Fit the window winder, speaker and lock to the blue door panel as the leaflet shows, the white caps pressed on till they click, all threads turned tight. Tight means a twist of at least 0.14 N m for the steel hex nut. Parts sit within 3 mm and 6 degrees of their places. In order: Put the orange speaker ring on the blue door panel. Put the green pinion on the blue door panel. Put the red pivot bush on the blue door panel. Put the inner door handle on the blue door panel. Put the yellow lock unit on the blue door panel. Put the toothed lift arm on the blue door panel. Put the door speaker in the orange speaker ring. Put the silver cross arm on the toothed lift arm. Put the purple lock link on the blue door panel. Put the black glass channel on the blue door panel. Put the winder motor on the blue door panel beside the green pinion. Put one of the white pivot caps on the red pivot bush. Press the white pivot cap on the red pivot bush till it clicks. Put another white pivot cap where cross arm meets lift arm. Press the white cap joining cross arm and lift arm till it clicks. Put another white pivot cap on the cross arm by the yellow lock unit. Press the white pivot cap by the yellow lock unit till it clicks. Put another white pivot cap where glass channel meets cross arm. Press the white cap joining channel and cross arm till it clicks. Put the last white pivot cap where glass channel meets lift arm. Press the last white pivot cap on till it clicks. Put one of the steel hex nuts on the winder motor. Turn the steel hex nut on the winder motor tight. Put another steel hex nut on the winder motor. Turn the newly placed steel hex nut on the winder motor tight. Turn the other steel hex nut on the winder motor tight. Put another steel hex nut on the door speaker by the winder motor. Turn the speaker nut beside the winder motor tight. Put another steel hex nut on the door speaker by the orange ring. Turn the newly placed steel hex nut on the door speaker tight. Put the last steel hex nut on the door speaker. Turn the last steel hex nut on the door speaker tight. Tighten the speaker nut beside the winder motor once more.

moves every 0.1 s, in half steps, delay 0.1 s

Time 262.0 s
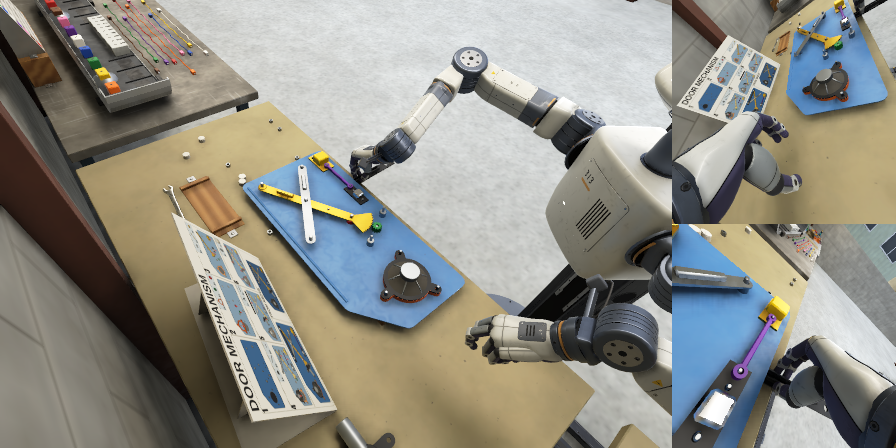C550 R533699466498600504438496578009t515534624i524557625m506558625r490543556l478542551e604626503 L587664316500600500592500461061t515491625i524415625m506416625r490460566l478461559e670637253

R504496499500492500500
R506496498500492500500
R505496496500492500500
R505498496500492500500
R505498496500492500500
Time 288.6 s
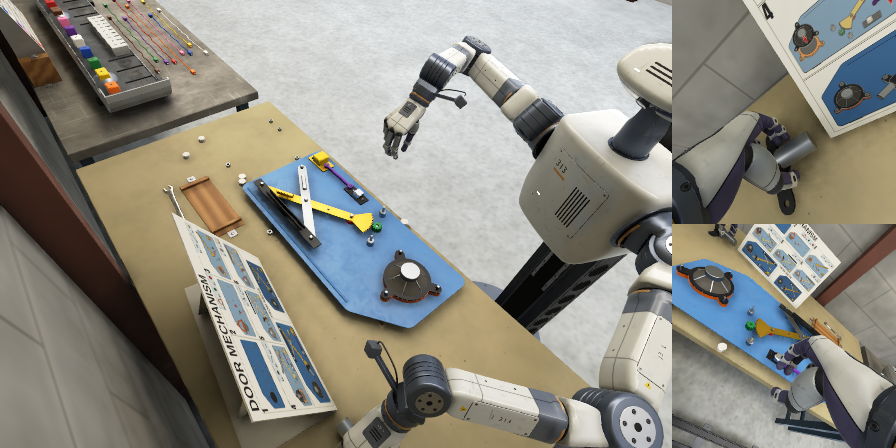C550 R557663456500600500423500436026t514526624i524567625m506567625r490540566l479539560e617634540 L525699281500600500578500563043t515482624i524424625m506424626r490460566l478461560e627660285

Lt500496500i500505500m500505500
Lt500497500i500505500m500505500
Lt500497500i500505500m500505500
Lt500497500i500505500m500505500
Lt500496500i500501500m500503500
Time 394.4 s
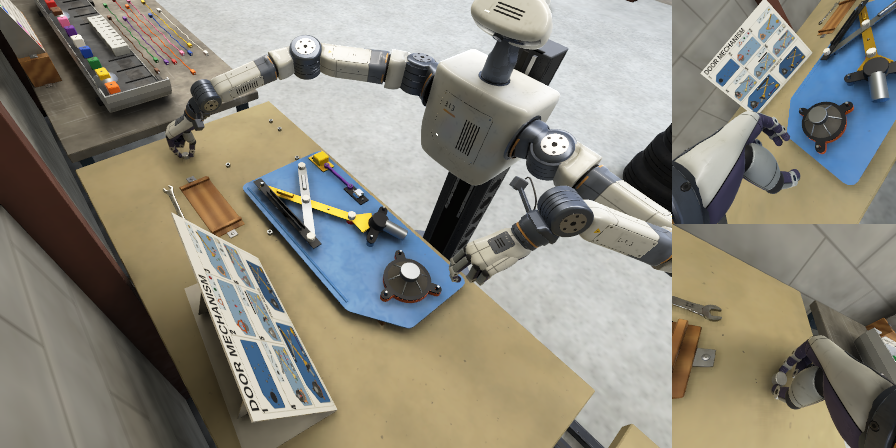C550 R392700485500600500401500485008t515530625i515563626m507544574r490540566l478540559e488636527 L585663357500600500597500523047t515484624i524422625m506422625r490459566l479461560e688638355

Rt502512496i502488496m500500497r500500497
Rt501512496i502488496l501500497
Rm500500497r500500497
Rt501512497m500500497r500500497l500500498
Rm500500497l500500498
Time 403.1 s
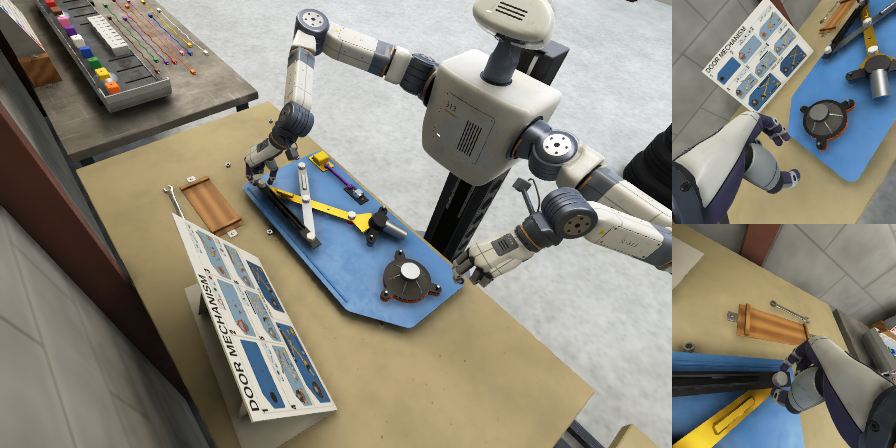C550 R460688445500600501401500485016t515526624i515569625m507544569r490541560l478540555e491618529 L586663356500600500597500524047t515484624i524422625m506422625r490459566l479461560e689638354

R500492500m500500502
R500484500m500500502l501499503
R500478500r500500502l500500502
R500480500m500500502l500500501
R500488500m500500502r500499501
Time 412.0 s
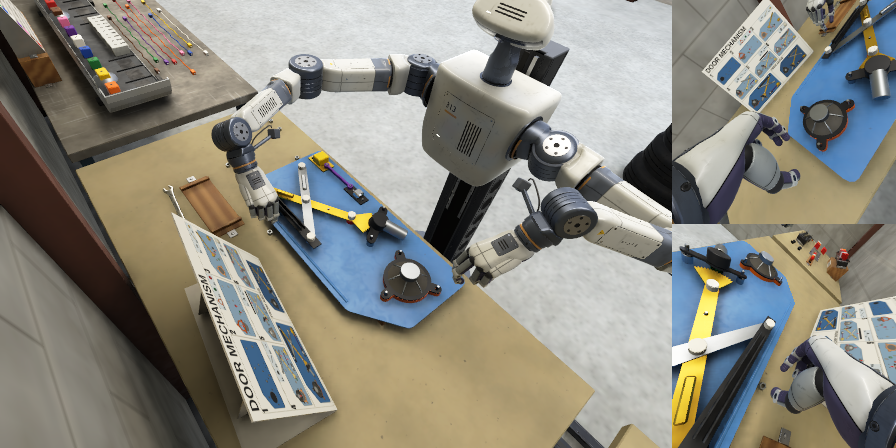C550 R469687409500600500562500421016t515525624i515569626m506544574r490541566l479540559e489636498 L586663356500600500597500524047t515484624i524422625m506422625r490459566l479461560e689638354

R498544501e499520498
R498526501
hold
hold
hold
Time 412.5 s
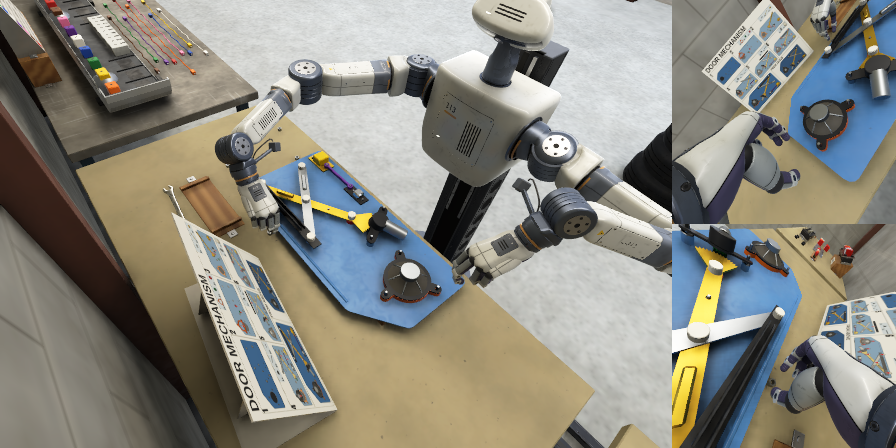C550 R469693409500600500561500421016t515525624i515569626m506544574r490541566l479540559e489639497 L586663356500600500597500524047t515484624i524422625m506422625r490459566l479461560e689639354

R500502500
R499512498
R501524498499500498500
R501528498
R500526500
R500520500
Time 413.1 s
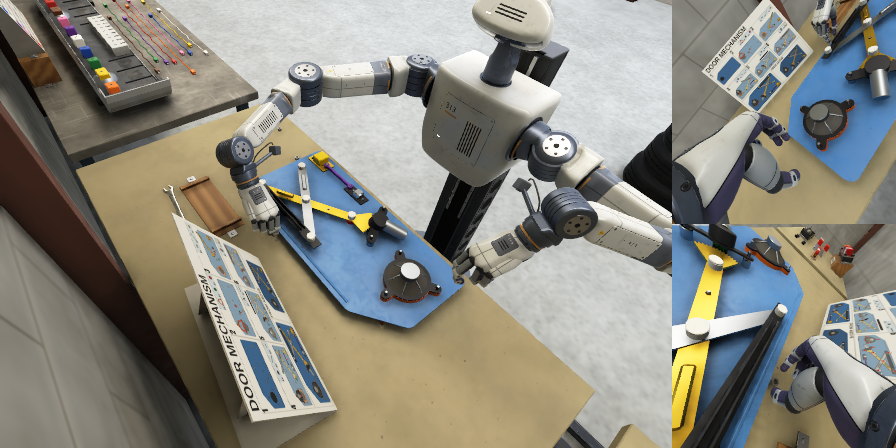C550 R469698409501600500561499421016t515525624i515569626m506544574r490541566l479540559e489642497 L586663356500600500597500524047t515484624i524422625m506422625r490459566l479461560e689639354

R500518500
hold
R500506500
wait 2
Rt500504500i500495500
hold
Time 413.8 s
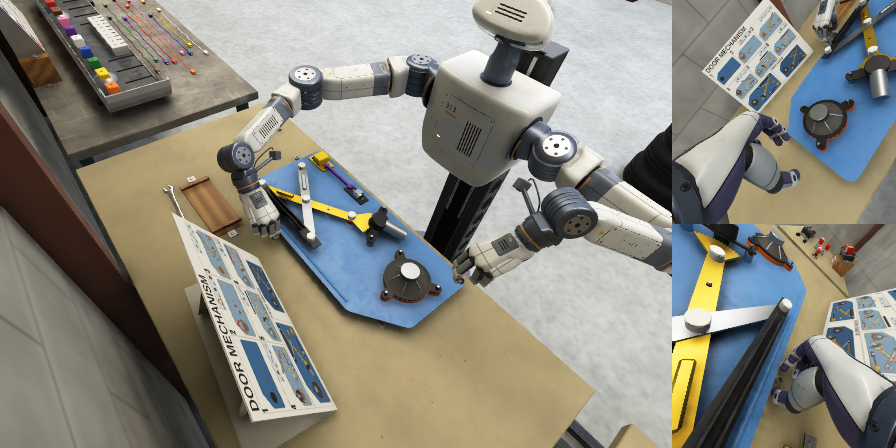C550 R469700409501600499561499421015t515526624i515568626m506544574r490541566l479540559e489643497 L586663356500600500597500524047t515484624i524422625m506422625r490459566l479461560e689639354

Rt500504500i500494500
Rt500504500i501494500
Ri501494500
Rt500503500i501493499
Rt500504500i501493499
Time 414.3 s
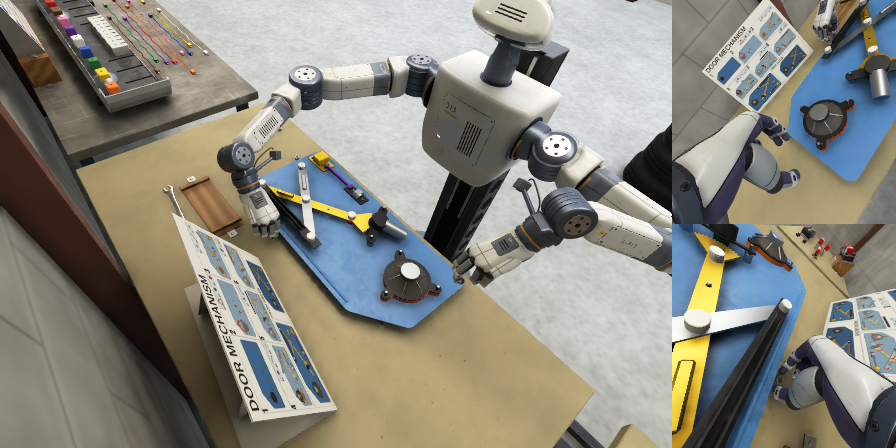C550 R469700409501600499561499421006t515531624i515562626m506544574r490541566l479540559e489643497 L586663356500600500597500524047t515484624i524422625m506422625r490459566l479461560e689639354

Ri501494500
Rt500499500i500498500
Rt500503499i500495498
Rt501508497i501492496m500500497r500500498l500500498
Rt501512496i502489495r500500497
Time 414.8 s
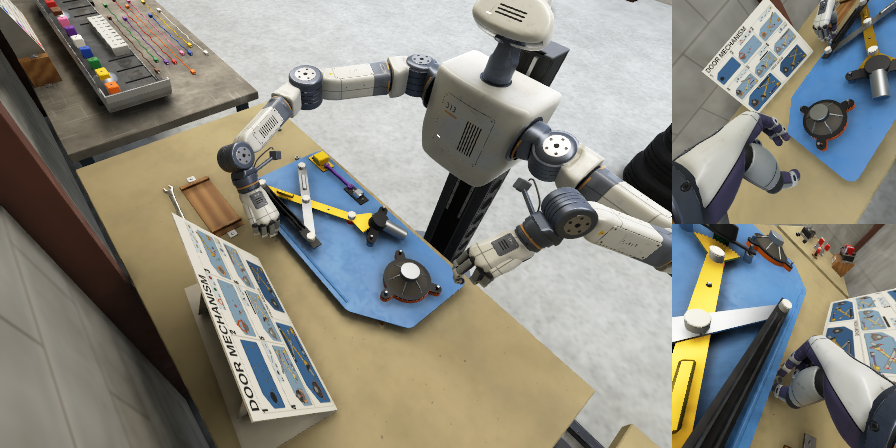C550 R469700409501600500561499421003t515532624i516557626m506544574r490541565l479540559e489643497 L586663356500600500597500524047t515484624i524422625m506422625r490459566l479461560e689639354

Ri502490496m500500497l501500497
Rt501511497m500500497r500500497
Rm500500497r500500497l501501498
Rm500500497l500500498
Rm500500497r500500497l500500498
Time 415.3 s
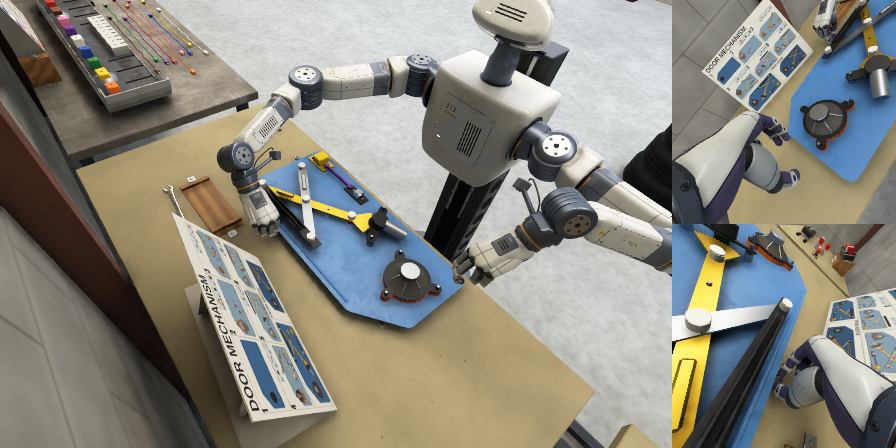C550 R469700409501600500561499421002t515534624i516557625m506544569r490541561l479540555e489643497 L586663356500600500597500524047t515484624i524422625m506422625r490459566l479461560e689639354

hold
Ri501490497m500500497r500501497l500501498
hold
Rm500500497l500501498
R500500500r499501498
R500488500
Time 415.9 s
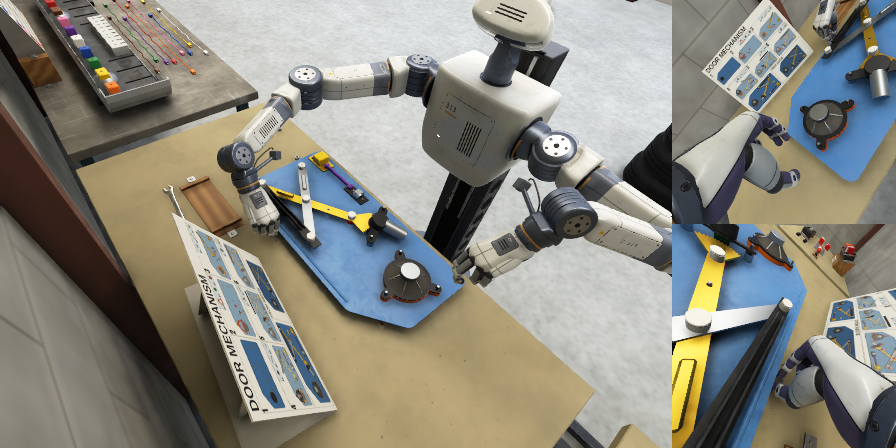C550 R469700409501600500561499421002t515533624i516556625m507544564r490542557l478541552e489643497 L586663356500600500597500524047t515484624i524422625m506422625r490459566l479461560e689639354

R500474500
R499454498
R500440500
R500420500e498458501
R500408500e499450498
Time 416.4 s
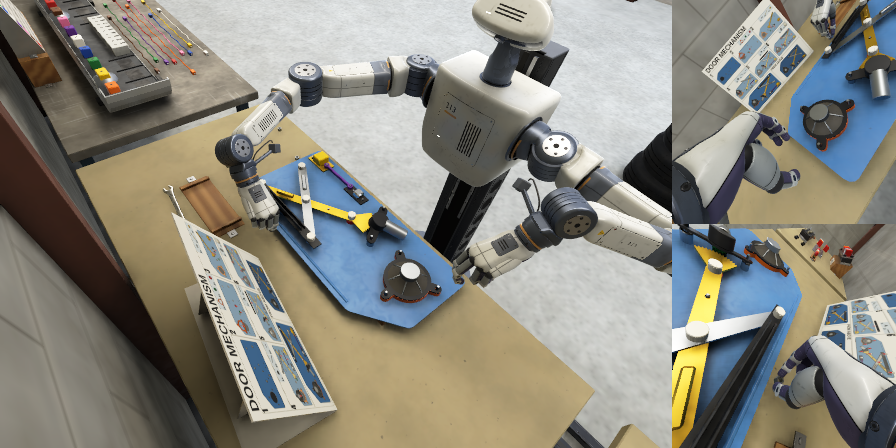C550 R469691409501600500561499421002t515534624i516557625m507544564r490542556l478541551e489638497 L586663356500600500597500524047t515484624i524422625m506422625r490459566l479461560e689638354

R500402500e501450498
R500410500e502458493
R500430500e505464496
R499450498e505474494
R500476500
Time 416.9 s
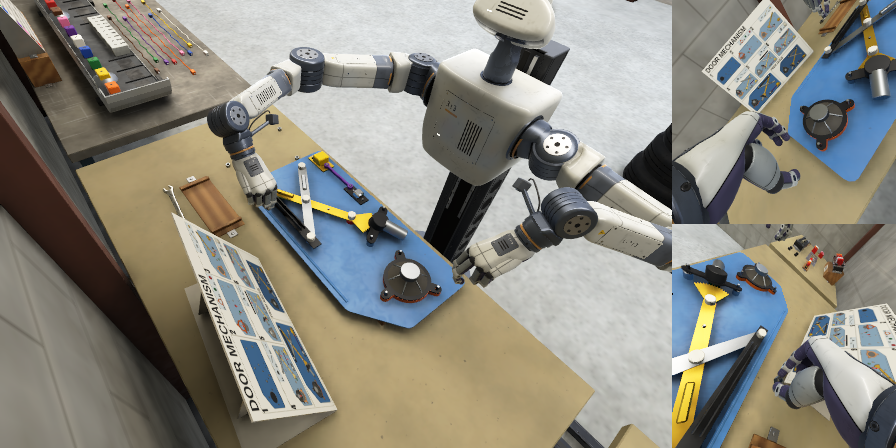C550 R469670409500600500561499421002t515534624i516557625m507544564r490542556l478541551e490628497 L586663356500600500597500524047t515484624i524422625m506422625r490459566l479461560e689638354

hold
hold
hold
R522502497500492500500
R548502494500480500500
R582504488500468500500
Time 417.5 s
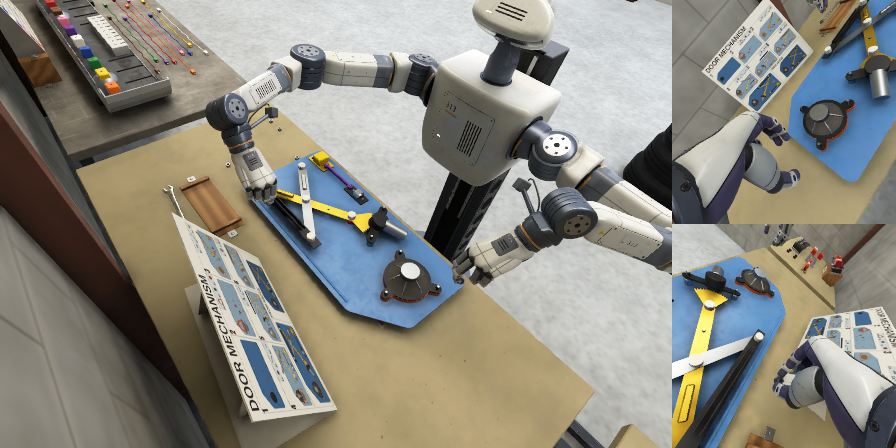C550 R472668409501600500564499423002t515534624i516557625m507544564r490542556l478541551e490627497 L586663356500600500597500524047t515484624i524422625m506422625r490459566l479461560e689638354

R606504483500458500500
R626506481500450500500e505498475
R634506480501446498500
R636504480501446498500
R638504479499446498500
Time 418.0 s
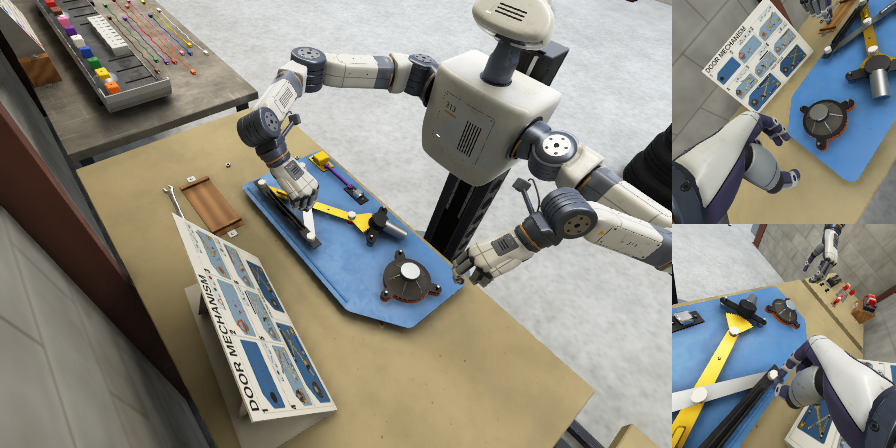C550 R503669404501600500590499457002t515534624i516557625m507544564r490542556l478541551e491628490 L586663356500600500597500524047t515484624i524422625m506422625r490459566l479461560e689638354

R634506480500448500500e519502444
R634506480500448500500e525496436
R618508483500454500500e526498436
R596510486499462498500e525504444
R562518492499474498500
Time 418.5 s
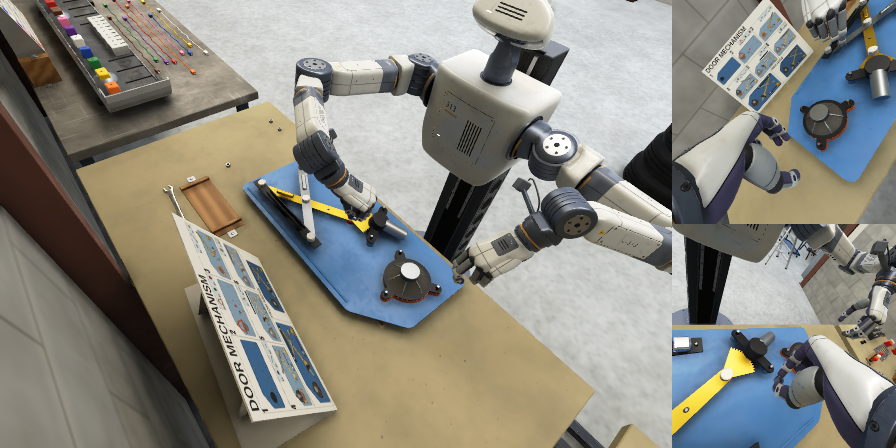C550 R533671400500600500600500497002t515534624i516557625m507544564r490542556l478541551e497628476 L586663356500600500597500524047t515484624i524422625m506422625r490459566l479461560e689638354

R536526495499486498500
R516536497500494500500
R506542500
R502542499
R500538500
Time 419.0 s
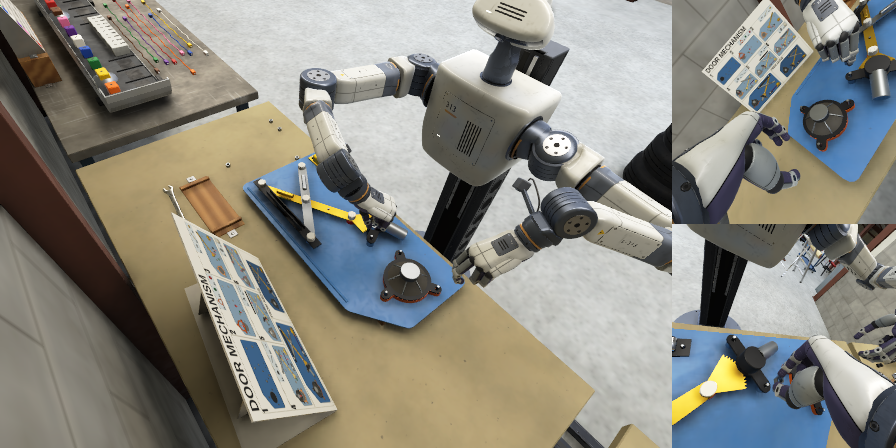C550 R538680399500600500600500504002t515534624i516557625m507544564r490542556l478541551e498633473 L586663356500600500597500524047t515484624i524422625m506422625r490459566l479461560e689638354

R500524500
hold
hold
hold
R500504500
R498508501
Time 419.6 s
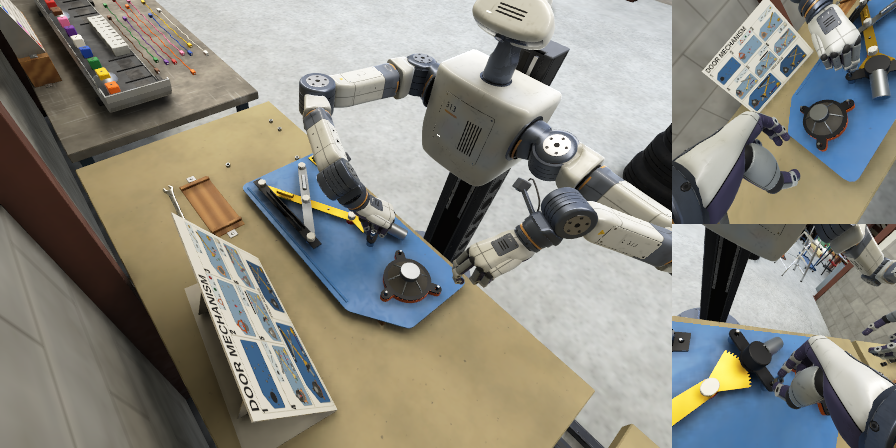C550 R538683399500600500600500504002t515534624i516557625m507544564r490542556l478541551e498635473 L586663356500600500597500524047t515484624i524422625m506422625r490459566l479461560e689638354

R498508501
R500504500
hold
hold
hold
R500502500
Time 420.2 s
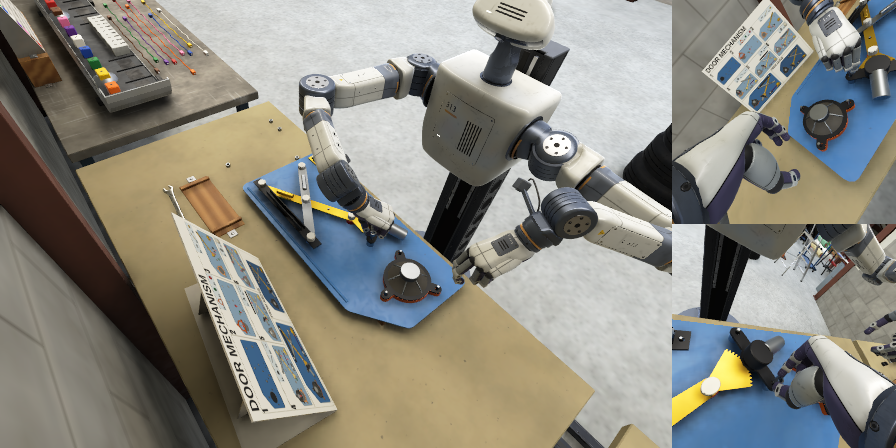C550 R538684399500600500600500504002t515534624i516557625m507544564r490542556l478541551e498636473 L586663356500600500597500524047t515484624i524422625m506422625r490459566l479461560e689638354

R500506500e500496500
R500510500
R500512500
R500514500
R500516500
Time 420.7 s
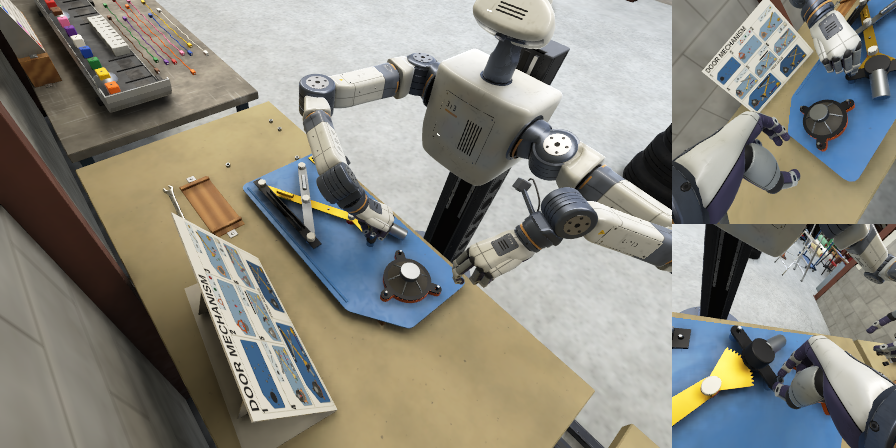C550 R538687399500600500600500504002t515534624i516557625m507544564r490542556l478541551e498636473 L586663356500600500597500524047t515484624i524422625m506422625r490459566l479461560e689637354

hold
hold
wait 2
R500504500t502511497m500501499r500501500l500501499
R500506500
R500506500501514502500
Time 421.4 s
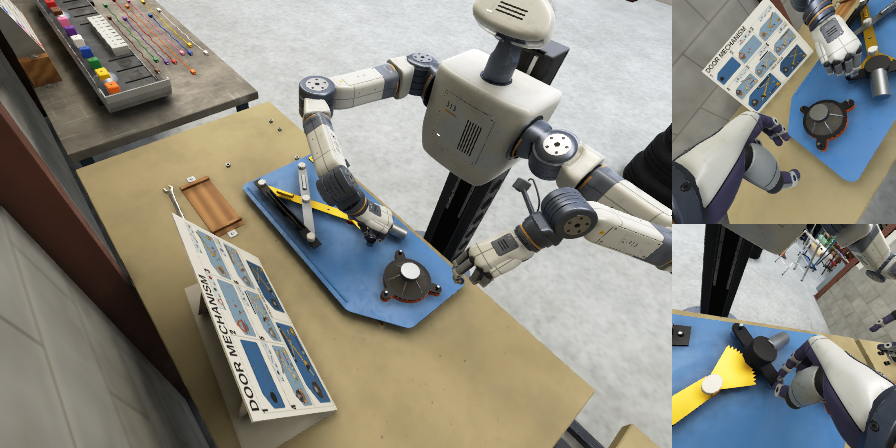C550 R538688399500600500600500503002t515533624i516556625m507545563r490543556l478542551e498637473 L586663356500600500597500524047t515484624i524422625m506422625r490459566l479461560e689637354

R502504499501532502500
R500502500500556500500e478490544
R500502500500572500500
R499502498500588500500e474468566
R499500498500596500500
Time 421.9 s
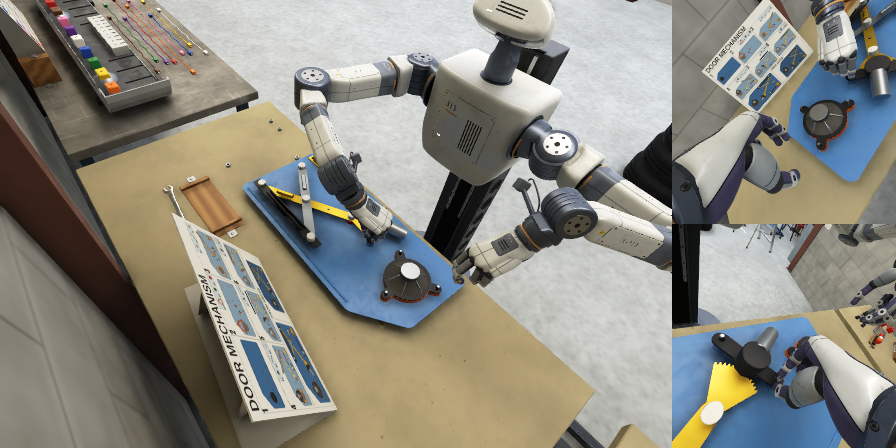C550 R538688399500600501587501450002t515533624i516556625m507545563r490543556l478542551e493633483 L586663356500600500597500524047t515484624i524422625m506422625r490459566l479461560e690637354

R499500498499590498500e488440552
R499500498498580499500
R499500498498562501500
R500500500498548501500
R500500500500528500500
